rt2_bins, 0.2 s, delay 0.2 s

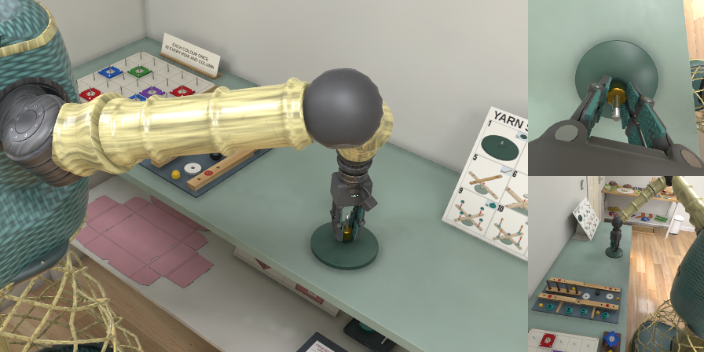R 653 -383 59, 1 0 -100, -90 44 0, 28. Base. Camera -237 -1224 1109, 49 63 -60, 80 -59 2

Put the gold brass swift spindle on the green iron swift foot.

0 128 128 128 127 128 49 213 128 128 128
